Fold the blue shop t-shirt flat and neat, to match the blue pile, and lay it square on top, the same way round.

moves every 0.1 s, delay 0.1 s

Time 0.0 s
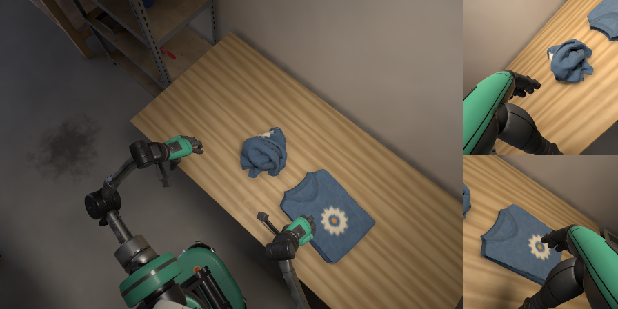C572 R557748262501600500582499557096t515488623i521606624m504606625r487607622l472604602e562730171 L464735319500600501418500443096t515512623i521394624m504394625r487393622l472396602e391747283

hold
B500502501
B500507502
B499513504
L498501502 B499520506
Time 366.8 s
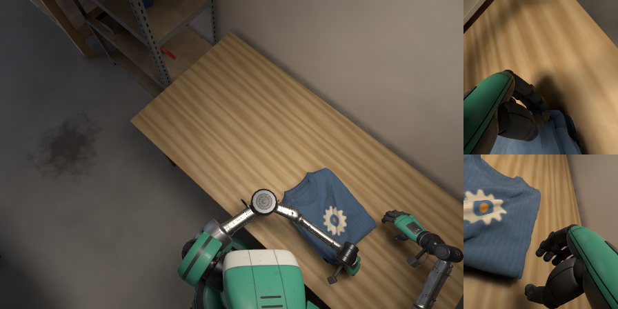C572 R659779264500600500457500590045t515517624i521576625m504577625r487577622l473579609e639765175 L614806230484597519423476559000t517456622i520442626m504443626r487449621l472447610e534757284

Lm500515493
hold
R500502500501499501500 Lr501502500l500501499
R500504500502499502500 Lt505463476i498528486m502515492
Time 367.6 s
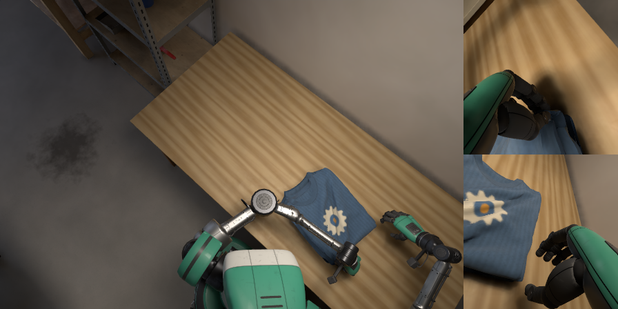C572 R659782264497600503455496589045t515517624i521576625m504577625r487577622l473579609e639766174 L614806230484597519423476559000t518456622i522442626m506444626r488451622l473449609e534757284

R500506500502499502500
R500505500502499502500
R500505500502499502500
R500506500503498502500
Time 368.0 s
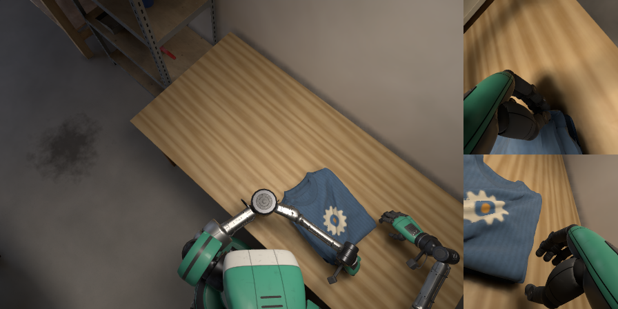C572 R659784264495600506454493588045t515517624i521576625m504577625r487577622l473579609e639767173 L614806230484597519423476559000t518456622i522442626m506444626r488451622l473449609e534757284

R499506500
R499506500502499501500
R499506501502499502500
R500505501502499502500i500501500
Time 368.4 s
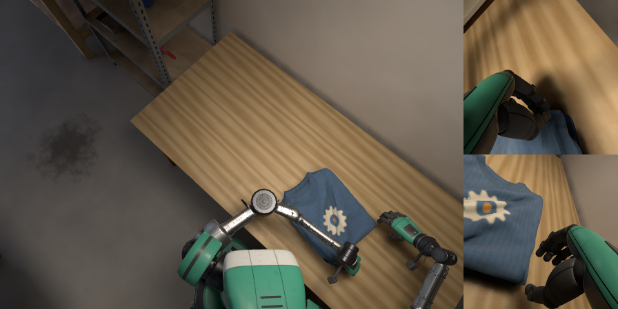C572 R659787264493599509452489587045t515517624i521576625m504577625r487577622l473579609e639769172 L614806230484597519423476559000t518456622i522442626m506444626r488451622l473449609e534757284

R500506500502499502500
R500506500503499502500
R500506500
R500506500502499501500
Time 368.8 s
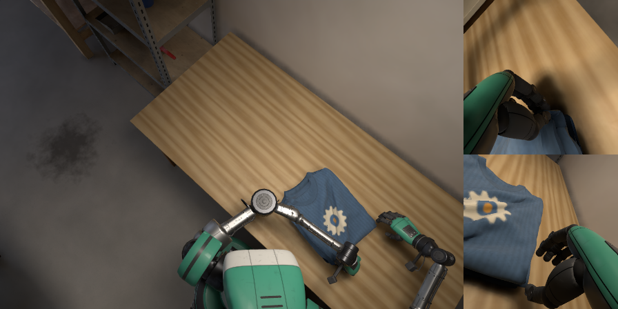C572 R659789265490599513452484586045t515517624i521577625m504577625r487577622l473579609e638770171 L614806230484597519423476559000t518456622i522442626m506444626r488451622l473449609e534757284

R500506500502498502500
R500505500502499502500
R499505500502499502500
R500506500502499501500
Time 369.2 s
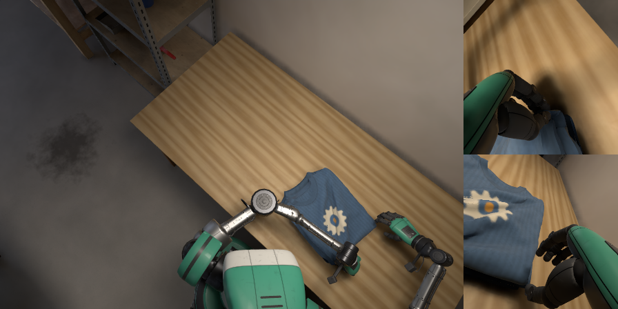C572 R659792265487598515451481585045t515517624i521577625m504577625r487577622l473579609e638771171 L614806230484597519423476559000t518456622i522442626m506444626r488451622l473449609e534757284

R500506500503499502500
R500506500503499502500
R500506500502499502500
R500505500502499501500
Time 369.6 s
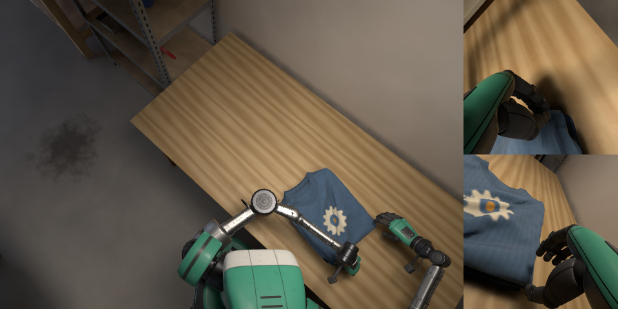C572 R659794265485597518450476583045t515517624i521577625m504577625r487577622l473579609e638772170 L614806230484597519423476559000t518456622i522442626m506444626r488451622l473449609e534757284

R499506500502499501500 L500500500
R499506500501499501500
R499506500501499501500
R500506500501499501500
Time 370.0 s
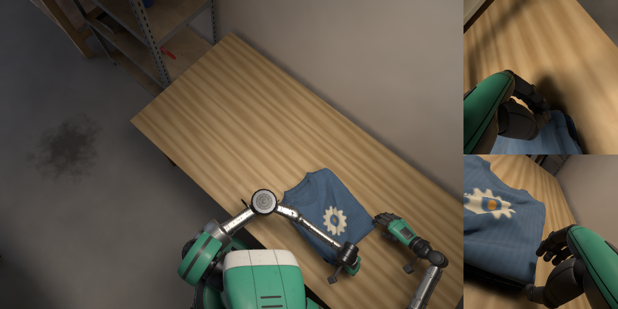C572 R658796265483596520449474582045t515517624i521577625m504577625r487577622l473579609e638773169 L614806230484597519423476559000t518456622i522442626m506444626r488451622l473449609e534757284

R500506500501499501500
R500505500501499501500
R500505500e500499499
R500505500501500501500e500498498
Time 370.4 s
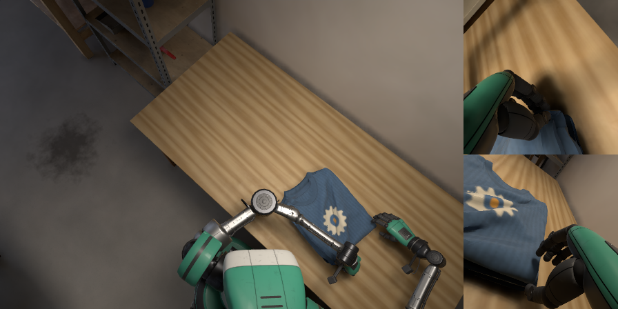C572 R658799265481596521448472581045t515517624i521577625m504577625r487577622l473579609e638774169 L614806230484597519423476559000t518456622i522442626m506444626r488451622l473449609e534757284

R499506500
R499506500501499500500
R499506500501499500500
R500506501
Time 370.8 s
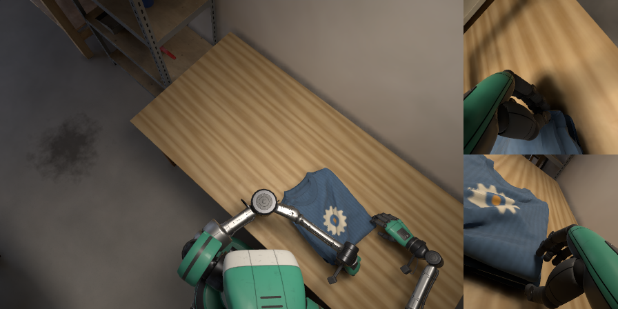C572 R658801265481596522448471580045t515517624i521577625m504577625r487577622l473579609e637774169 L614806230484597519423476559000t518456622i522442626m506444626r488451622l473449609e534757284

R500506500501500501500
R500506500501499501500
R500505500
R499505500501499500500
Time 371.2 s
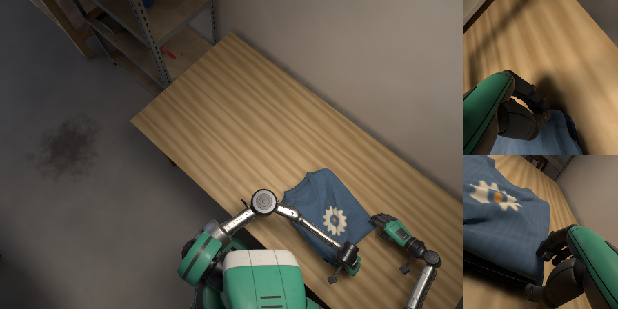C572 R658804266479595523447469579045t515517624i521577625m504577625r487577622l473579609e637775169 L614806230484597519423476559000t518456622i522442626m506444626r488451622l473449609e534757284

R499506500
R500506500
R500506500501500500500
R500505500
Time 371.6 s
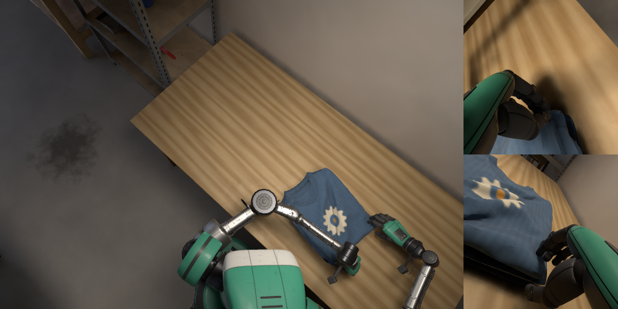C572 R658807266479595524447469579045t515517624i521577625m504577625r487577622l473579609e637776169 L614806230484597519423476559000t518456622i522442626m506444626r488451622l473449609e534757284

R500503500
R500501500500499501500
hold
R500500500500500500500
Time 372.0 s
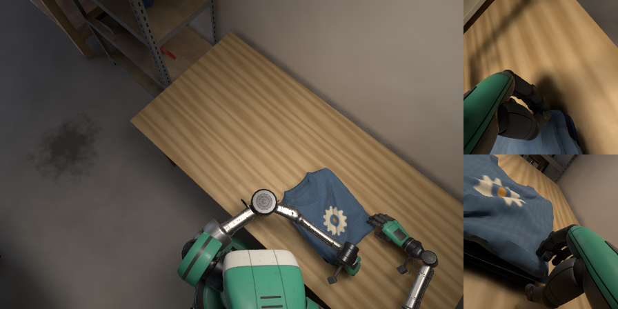C572 R658808266478594525447467578045t515517624i521577625m504577625r487577622l473579609e637777169 L614806230484597519423476559000t518456622i522442626m506444626r488451622l473449609e534757284

hold
hold
Rt500502500i500498500m500498500r500498500l500498500
Rt500505500r500495500l500495500
Rt500502500m500498500r500498500l500499500
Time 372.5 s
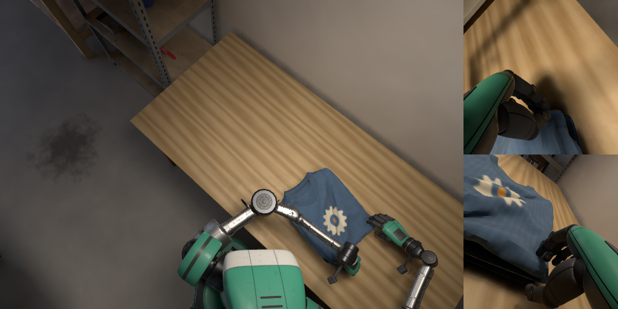C572 R658808266479595525447468578044t515518624i521576625m504576625r487576622l473578609e637777169 L614806230484597519423476559000t518456622i522442626m506444626r488451622l473449609e534757284

Rt500504500i500498500r500496500l500496500
Rt501514497i500492499m500495499r500496500l500496500
Rt500501500i500499500m500499500r500499500l500498500
Rt500508498i500495499m500496499r500496500l500496500
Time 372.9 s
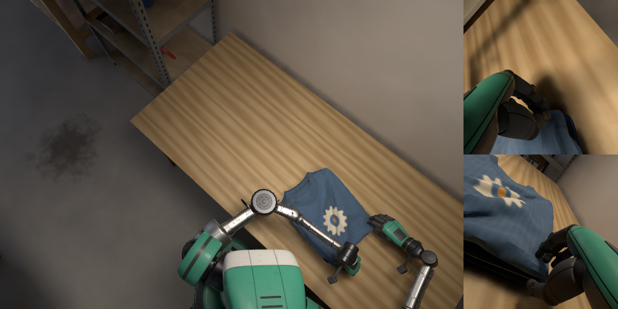C572 R658808266479595525447468578030t516527623i521571625m504573625r487571622l472573609e637777169 L614806230484597519423476559000t518456622i522442626m506444626r488451622l473449609e534757284

Rt499495501i500499500m500499500r501500500l500500499
Rt500503500i500498500r500497500l500497500
Rt501514497i500492499m500496500r500497500l500498500
Rt500499501i500498501m500497501r500499500l500499500
Rt501508498i500495499m500497499r500497500l500497500
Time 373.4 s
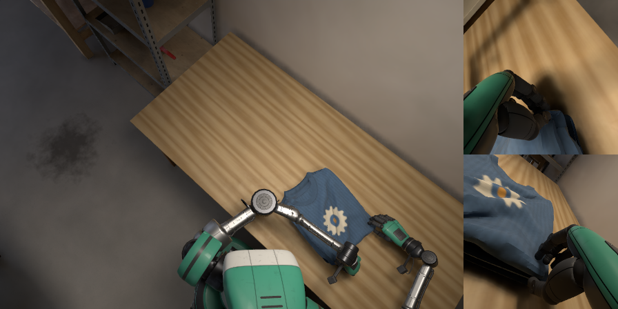C572 R658808266479595525447468578024t515530623i521569625m504571625r487568622l472570609e637777169 L614806230484597519423476559000t518456622i522442626m506444626r488451622l473449609e534757284

Rt501509498i500494499m500496499r500496500l500496500
Rt501515495i500491497m500495498l500495500
R500499500t501514495i500491498m500495499r500497500
Rt502519491i499488496m500493498r500497500l500497500
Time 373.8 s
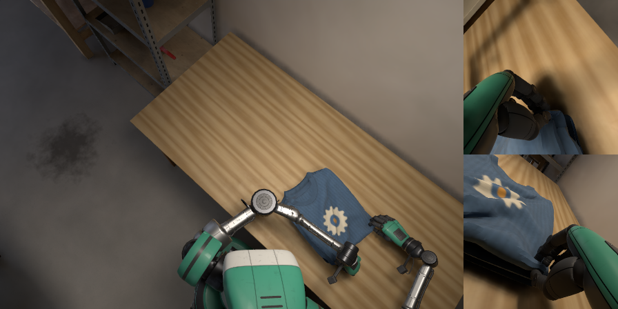C572 R658808266479595525447468578008t516540621i521562624m504565624r488564622l472566609e637777169 L614806230484597519423476559000t518456622i522442626m506444626r488451622l473449609e534757284

Rt502520490i499487495m501493498
Rt503523488i499484494m501492498r500498500l500498500
R500500499t503524486i500482493m501492497r500498500l500498500
Rt504526484i500480492m500490497r500497500l500498500
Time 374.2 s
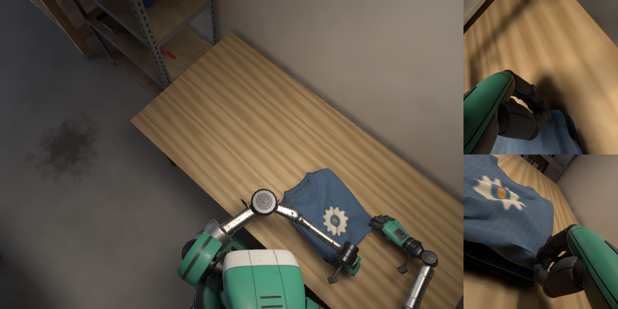C572 R658807266479595525447468578000t517546619i520561624m504562623r488561622l472563609e637777169 L614806230484597519423476559000t518456622i522442626m506444626r488451622l473449609e534757284

Rt503525485l500497500
Rt503526484i499479492m500490497r500498500
Rt504528482i499477491m500489496r500498500l500498500
R500500500500501500500m501488496r500498500l500498500
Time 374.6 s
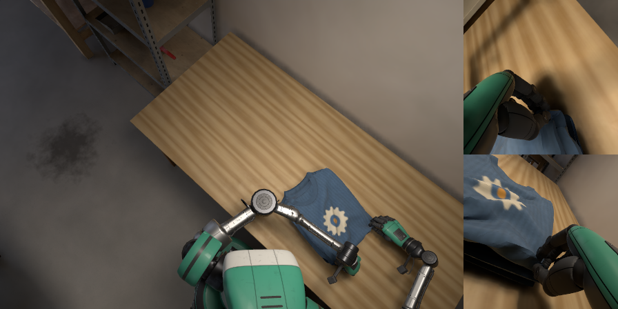C572 R658807266479595525447468578000t517547620i522561624m504561624r488558622l472560609e637777169 L614806230484597519423476559000t518456622i522442626m506444626r488451622l473449609e534757284

Rt502530481i494478490m501487495r500498500
R500500499t501531481i489481492m501485494r500498500l500498500
Rr500498500
Rt502531480i490479491m500485493r500498500l500498500
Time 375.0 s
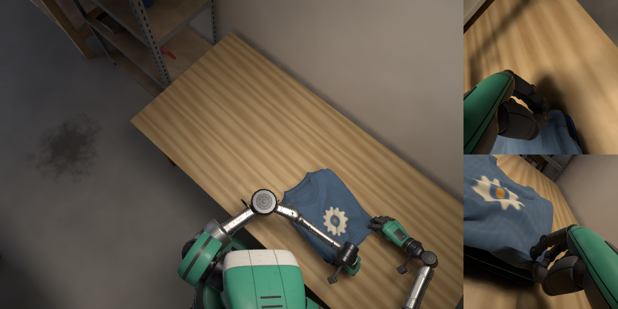C572 R658807266479595525448467579000t519547620i529558624m505562626r488556622l472558609e637777168 L614806230484597519423476559000t518456622i522442626m506444626r488451622l473449609e534757284

Ri496475489m500485493
Rt505531480
Rr500499500
Ri499474488
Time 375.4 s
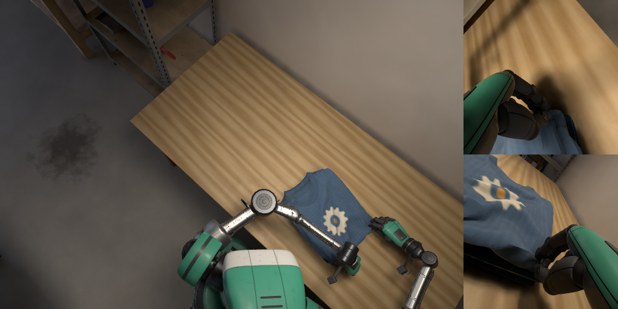C572 R658807265479595525448467579000t515548620i521560625m505561626r488554622l472556609e637777168 L614806230484597519423476559000t518456622i522442626m506444626r488451622l473449609e534757284

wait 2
R501499501
R501499502
R502498502
R502497503
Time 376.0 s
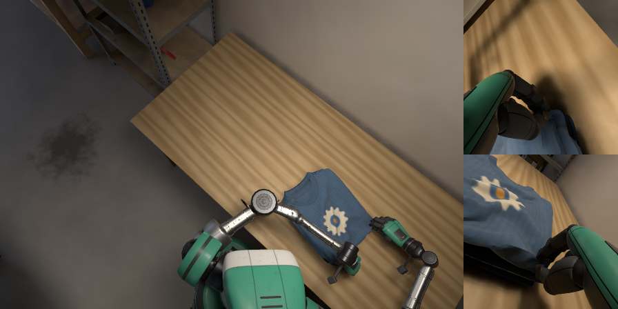C572 R658807266479595525448468579000t515548620i520560625m505561626r488553622l472556609e637777169 L614806230484597519423476559000t518456622i522442626m506444626r488451622l473449609e534757284

R503497503
R503498504
R504498504
R504499504
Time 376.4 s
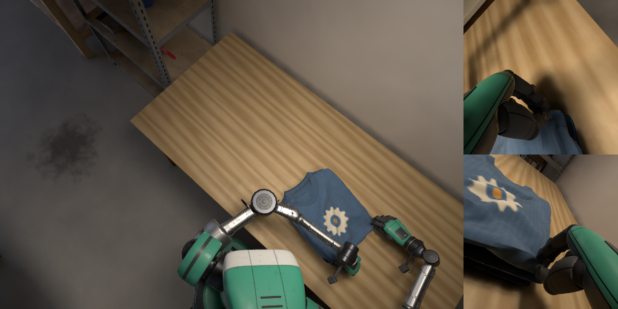C572 R659806267479594525447467579000t515548620i520560625m505561626r488553622l472556609e637777171 L614806230484597519423476559000t518456622i522442626m506444626r488451622l473449609e534757284

R503500503
R503501503
R503502503
R503502503
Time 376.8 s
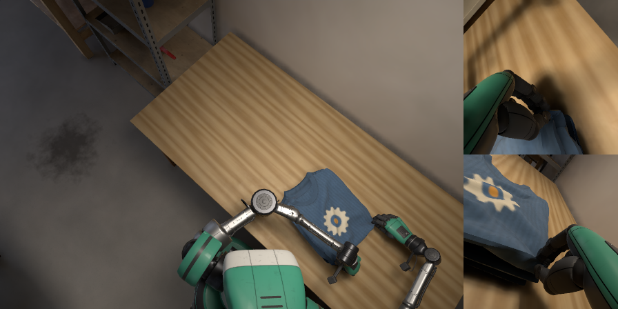C572 R661806268479595525448468579000t515548620i520560625m505561626r488553622l472556609e637777173 L614806230484597519423476559000t518456622i522442626m506444626r488451622l473449609e534757284

R502502503
R502501502
R501501501
hold
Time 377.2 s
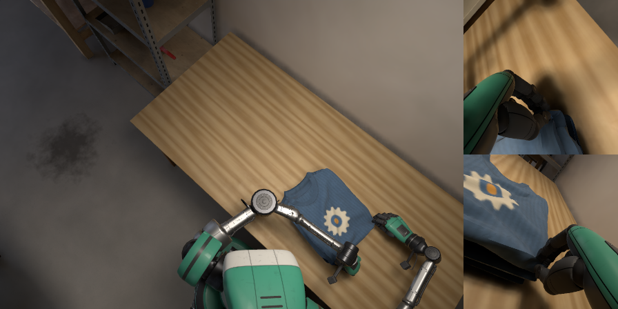C572 R662807269479594525447467579000t515548620i520560625m505561626r488553622l472556609e637778175 L614806230484597519423476559000t518456622i522442626m506444626r488451622l473449609e534757284

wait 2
R501500499t505526485i500477491m500486494 L501500499t503467480i497526488m499513493r500500499l500499501
R501499499t504522488i500480492m500488495 Lt500483493i498515494m498507496r500496500l499496501
R501499498t503515493i501484494m500490496r500501500l500501500 L501499498t497503501i499503498m498500499r500492500l500493500
R501499498t502499500i502493498m500495498r500505500l500504500 L501498498t497508502i499501499m499499499r500492500
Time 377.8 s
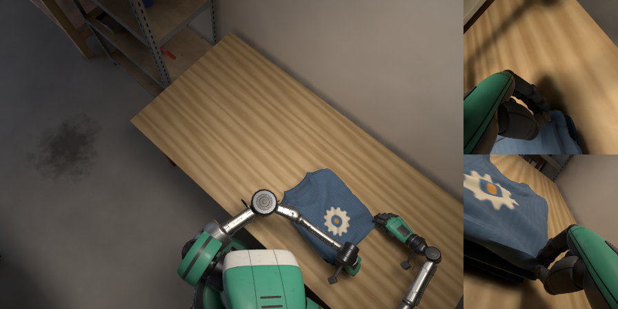C572 R662807269479595525447467579000t514547621i518560626m504561626r488553622l472556609e637778175 L614805230484597519423476559000t518456622i522442626m505444626r488450622l472448610e534757284

R501499498500499500500t501487503i501500499m500499499r500508500l500507500 L502498498t497513502i500497499m500496499r500491500l500491500
R501498498t500486503r500506500 Li500498499m500498499r500496500l500495500
R501498499t500485503i500505500m500503499r500506500l500506500 L501499499t498511501i500495500m500495500r500495500l500493500
R501498499t499491502i500504501m500503500r500503500 L501498499t499504500i500497500m500498500l500497500
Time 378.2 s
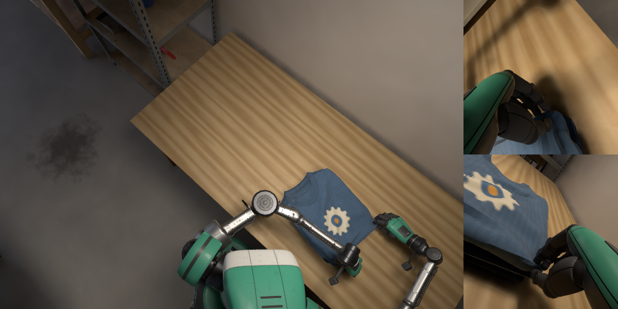C572 R662807268479594525447467578008t515537623i521559625m504560625r488560622l472562609e637778175 L615805229484597519423476559012t515467624i521440625m504440625r488440622l472438609e535756283

R500498498t500495500i500505500m500505500r500505500l501504500 L501498498t500503500i500495501m500495501r500495500l500495500
Ri500503500r500503500 L501498498m500497500
R500499499l500502500 L501499499t501500500
hold
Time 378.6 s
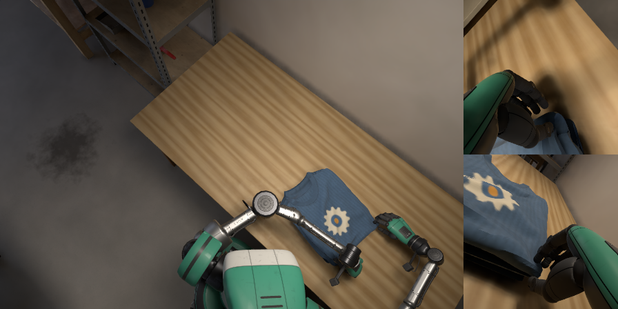C572 R663806268479595525447468578022t515528624i521565625m504565625r488565622l473567609e637777174 L615804229484597518423476559021t515472624i521435626m504436626r488435622l472433609e535756282

hold
hold
R502497497498501498500t500498500i500502500m500502500r500503500l500503500 L501497498498500499500t500503500i500497500m500497500r500497500l500497500
R504495494497501497500t500496500i500504500m500504500r500504500l500504500 L502493496496499497500t500502500i500498500m500498500r500498500l500498500
R506490492495502496500t500494500i500506500m500506500r500506500l500506500 L502488496494499495500t500506500i500494500m500494500r500494500l500494500e495494507
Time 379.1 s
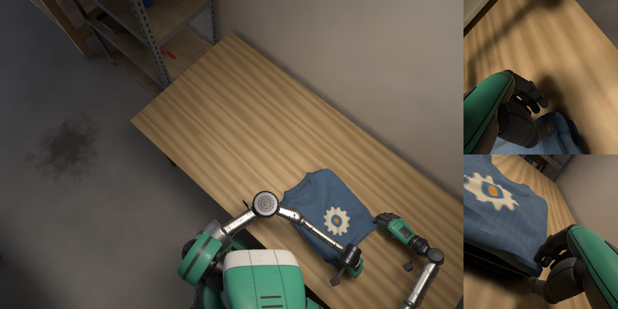C572 R663806268479595524447469579023t515528624i521566625m504566625r488566622l472568609e637777174 L616804228485597518423477559023t515472624i521434626m504434625r487434622l472432609e535756282

R506486492494502495500 L501483497493499494500e492488510
R504480492494502495500 L497477501494499494500e488483513
R501476492494502496500 L492472505495497495500e485477514
R499473492494502496500 L488468509495497496500e480476517
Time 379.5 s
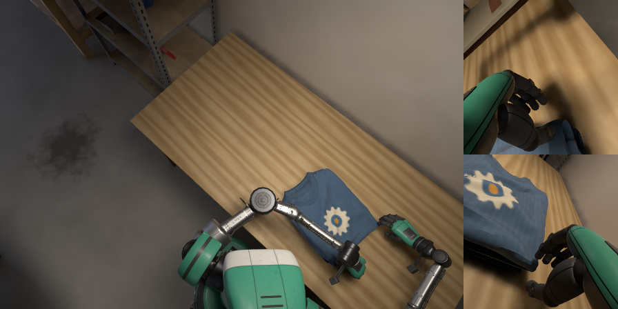C572 R666801264486598517447478582035t515522624i521572625m504572625r487572622l472574609e638774173 L616798227492599509421488560034t515477624i521429626m504429625r487428622l472426609e532752286

R497473492495502496500 L485468512495497496500e476474518
R496475493495502496500 L483471515495497496500e475481519
R496476495495502497500 L483473516496497496500
R496479495496502498500 L483477515497497498500
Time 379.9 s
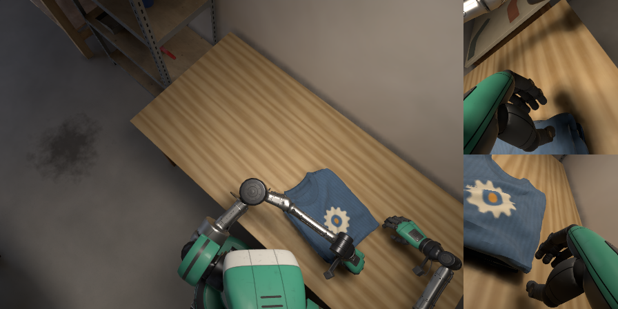C572 R665790261492599510449487585035t515522624i521572625m504572625r487572622l472574609e639769172 L611785231498600503418497557035t515478624i521428626m504429625r487428622l472426609e523742293

R495481496498502498500 L484479515499497500500
R495482495 L484481515500497501500
R495481495499501499500 L484481516500497500500
R495482495 L483482518500496500500
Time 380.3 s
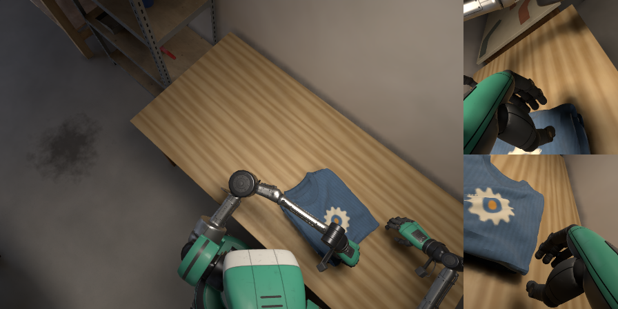C572 R663782259495600507451492587035t515522624i521572625m504572625r487572622l472574609e639767171 L604776238500600500415500553035t515478624i521428626m504429625r487428622l472426609e514740299

R495483495498501499500 L483482519500496501500
R495483495 L482482520500497501500
R496484495499501499500e500492498 L482483520500497501500
R495484496499501499500 L481484522500497500500
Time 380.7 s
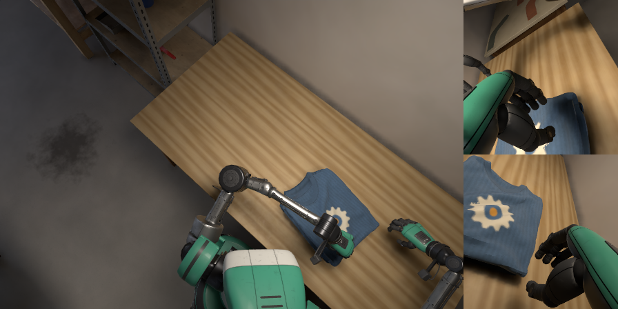C572 R661775256496600505452494588035t515522624i521572625m504572625r487572622l472574609e639765171 L597769245500600500413500549035t515478624i521428626m504429625r487428622l472426609e506738303

R495485496499501499500 L480485523500497500500
R494487496498501499500 L479486524500497500500
R495487495 L480487525500497501500
R495487495499501499500 L480488526500497501500
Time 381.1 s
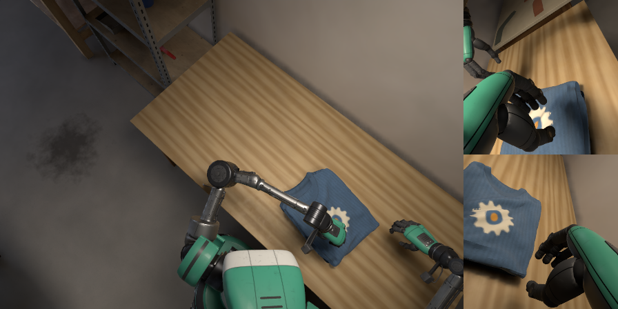C572 R660769255498600503453496588035t515522624i521572625m504572625r487572622l472574609e639762170 L589763255501600500411501545035t515478624i521428626m504429625r487428622l472426609e496738307

R495489495499501499500 L478489527500497501500
R495490495499501499500 L477491528500497500500
R495490496499501499500 L477492529500497500500
R495492496498501499500 L479495527500497501500e474502504
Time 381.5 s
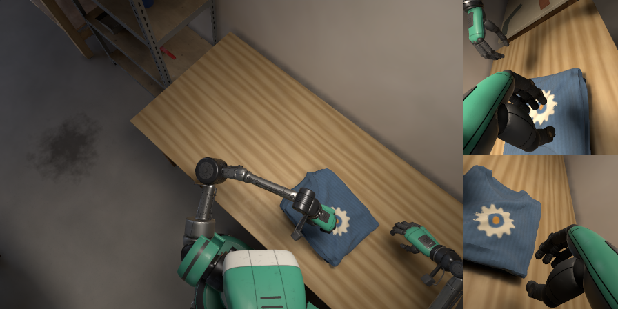C572 R658765253499600502455498589035t515522624i521572625m504572625r487572622l472574609e639761170 L580758266500600500409501541035t515478624i521428626m504429625r487428622l472426609e486739310

R496494496 L482496523
R497496497 L486497518500498500500
R498497498500501500500 L490498513
L495499507
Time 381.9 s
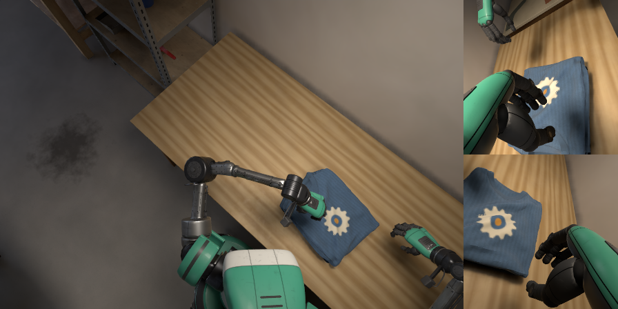C572 R656762251500600500455500589035t515522624i521572625m504572625r487572622l472574609e639760170 L572757275500600499407501537035t515478624i521428626m504429625r487428622l472426609e476741311

hold
L500500500
hold
Rt500499500i500501500m500501500r500501500l500501500 Lt500501500i500499500m500499500r500499500l500499500
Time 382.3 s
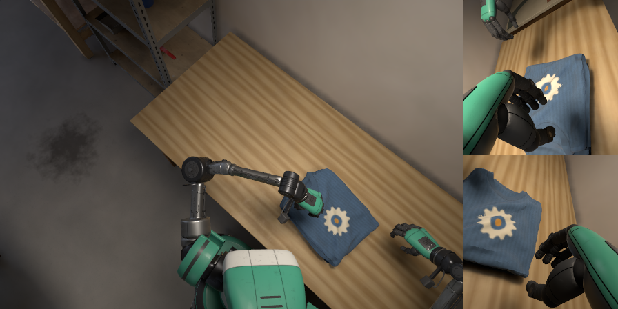C572 R656762251500600500456500590035t515522624i521572625m504572625r487572622l472574609e639760169 L571757277500600500407500537035t515478624i521428626m504429625r487428622l472426609e475741311

R499499498 L497499501500499500500
R498499495500502500500t500497500i500503500m500503500r500503500l500503500 L494499503500498500500t500502500i500499500m500498500r500499500l500498500
R497498492500503500500 L491499506500497500500t500503500i500498500m500497500r500497500l500497500
R497498490500504500500t500497500i500503500m500503500r500503500l500503500 L488499509500496500500t500502500m500498500r500498500l500498500
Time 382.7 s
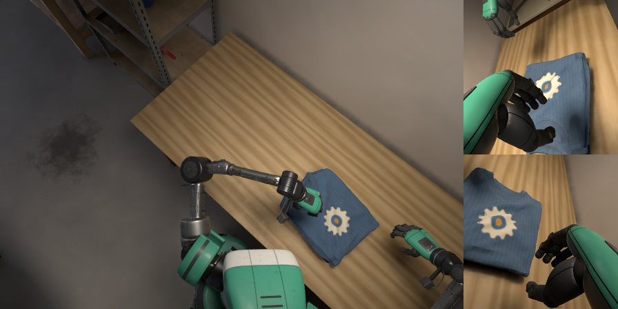C572 R656762250500600500458500591039t515520624i521574625m504574625r487574622l472576609e639760168 L570757278500600500406500535037t515479624i521427626m504427625r487427622l472424609e474742312

R497498488500505500500t500496500i500503500m500503500r500503500l500504500 L485499511500495501500t500505500i500495500m500496500r500495500l500496500
R496498486500505500500r500503500 L483499512500494501500t500502500i500498500m500499500r500499500l500499500
R495497485500505500500t500495500i500504500m500504500r500505500l500504500 L482498512500494500500t500506500i500495500m500495500r500495500l500495500
R495497485500506500500t500497500r500503500 L481498513500495500500t500502500i500499500m500498500r500499500l500498500
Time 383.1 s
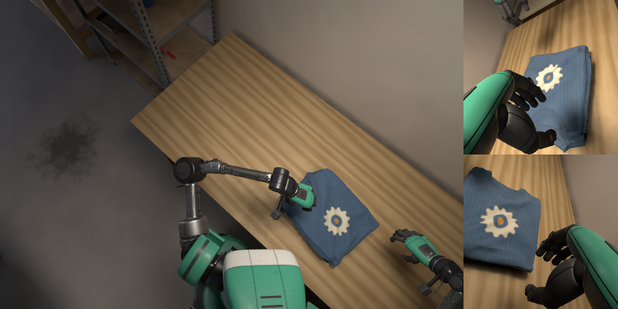C572 R654761245500600500464500593046t515516624i521577625m504577625r487578622l472580609e637760162 L563756283500600500404500528044t515483624i521423626m504424625r487423622l472421609e467743311

R496497485500506500500t500495500i500506500m500506500r500505500l501504500 L481499513500495500500t500506500i500494500m500493500r500493500l501495500e478499497
R496498485499506500500t500498500i500502500m500502500r500502500l500502500 L482499513500494501500t500501500i500498500m500498500r500498500l500499500e479499496
R496498485500505500500t500494500i500506500m500506500r500506500l500505500 L483498512500494500500t500506500i500493500m500494500r500494500l500494500
R496497486500505500500t500498500i500502500m500502500r500502500l500502500 L483498512500494500500t500502500i500498500m500499500r500499500l500498500
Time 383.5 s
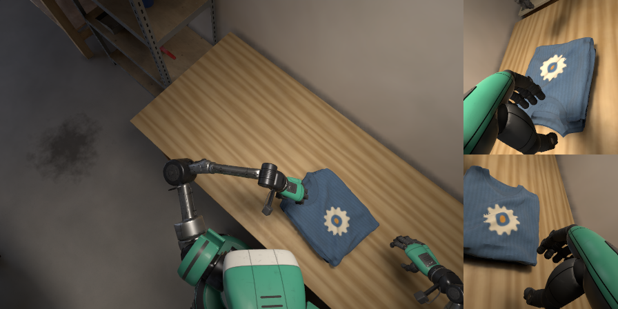C572 R652760238501600499472501596055t515512624i521582625m504582625r487583622l472584609e635759155 L556756288500600500402500520054t515487624i521419626m504418625r487418622l473417609e458743310

R496497485500506500500t500493500i500506500m500506500r500506500l501503500 L482499513501494500500t500507500i500493500m500493500r500493500l501496500
R495497485500506500500t500498500i500501500m500501500r500501500l500501500 L481499513501494501500t500503500i500498500m500498500r500498500l500498500
R496498485500506500500t500493500i500506500m500506500r500506500l500506498 L481499513500494501500t500507500i500493500m500493500r500493500l500494498
R496498486500505500500t500498500i500502500m500502500r500502500l500502499 L482498513500494500500t500503500i500498500m501497500r500497500l500497499
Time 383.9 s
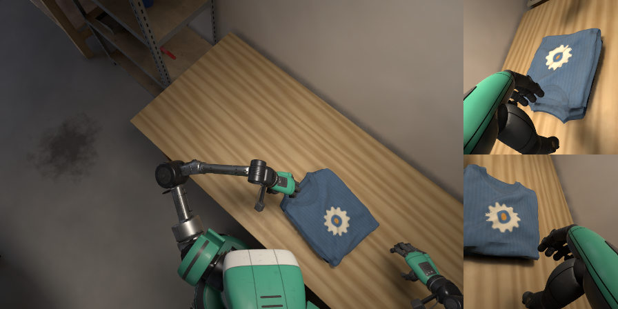C572 R651759232501600500480500598065t515507624i521587625m504587625r487587622l472588609e632758147 L549755294500600500401500512065t515493625i521413626m503413625r487413622l473411609e451745308

R496498486500505501500t500494500i500507500m500507500r500507500l500506498 L483499513500495500500t500508500i500493500m501493500r500492500l500493497
R496497485500505501500t501499500i500501500m500502500r500502500l500502500 L482499512500495501500t500504500i500497499m500497500r500497500l500497499
R496497485500506500500t501494500i500506500m500506500r500506500l500505498 L482499512500494501500t500507500i500493499m500493500r500493500l500495498
R496498485499506500500t500498500i500501500m500501500r500501500l500501499 L482498512500494500500t501503500i500496500m500496500r500497499l500498499
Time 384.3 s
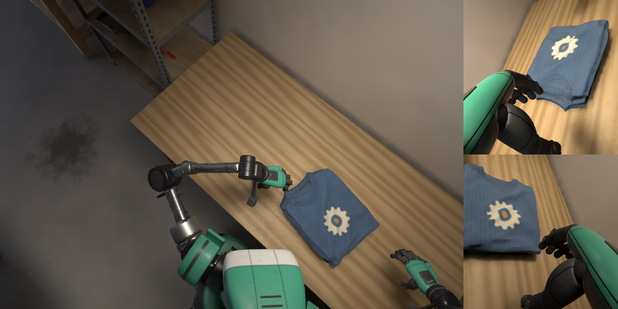C572 R649758227500600500487500599075t515502624i521592625m504592625r487593622l472594607e628756140 L541755299500600500400500504078t514500625i521407626m504407625r487406622l473405607e444747306

R496498485500506500500t500493500i500507500m500506500r500507500l500505498 L482498513500494500500t501506500i500493500m500493500r500494499l500495498
R496497486500505500500t500498500i500502500m500502500r500502500l500502499 L482499513500494500500t500503500i499498500m500497500r500497500l500497499
R496497486500505500500t500493500i500506500m500507500r500507499l500505498 L482499513500494500500t500506499i499495500m500494500r500494500l500495498
R496498486500506500500t500498500i500502500m500502500r500502499l500502499e490500488 L483499513500494501500t500503500i500497500m500497500
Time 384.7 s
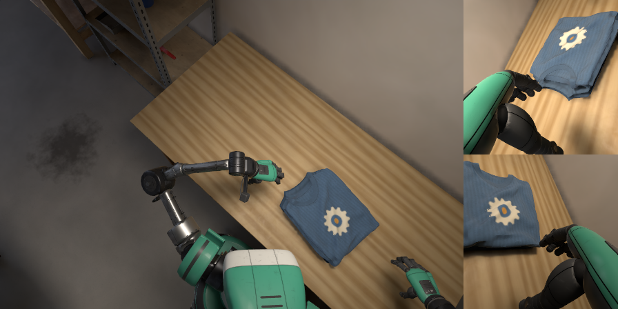C572 R648757221500600500495500600086t515496624i521598625m504597625r487598622l472598606e624755134 L534755304500600500400500495091t515506625i521401625m504401625r487400622l472400605e438749303

R496498486500506500500t500494499i500506499m500507500r500507500l500505497 L484499512500495501500t500505499i500495499m500495500r500495500l500496498
R496498488500504500500t500498500i500502500m500503500r500503500l500502499 L486499510500496500500t500502500i500499500m500498500r500498500l499498499
R497499491499503500500t500495499i500505499m500506500r500505500l500504498 L489499507500497500500t500503499i500498499m500497500r500497500l499497498
R498499494m500503500 L493499505500497500500
